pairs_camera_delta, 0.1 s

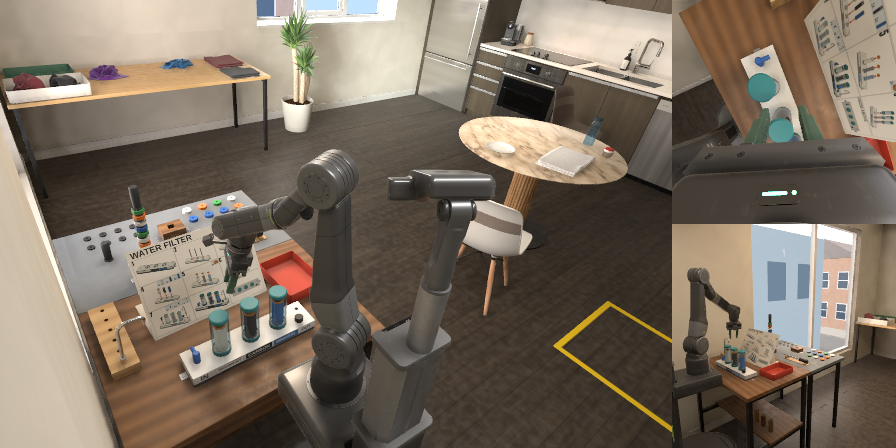R -314 176 1262, -32 83 46, -33 -55 76, 41. Base. Camera 1141, 8 -83 -56

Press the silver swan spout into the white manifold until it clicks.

position x=-66 y=+13 z=-22 rotation rx=+1.3 ry=-2.1 rz=-4.0 | base forward=+0 left=+0 turn_left=+0.0
